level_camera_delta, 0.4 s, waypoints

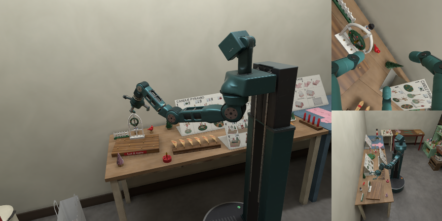R -231 473 1339, -1 65 76, 81 -44 38, 92, tips 0 -55 152, 47 27 152, -47 27 153. Base. Camera 783, -4 36 93, 100 10 0

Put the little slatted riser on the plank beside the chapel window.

R501499500500500500501t500500500i500500500m500500500 B420501487
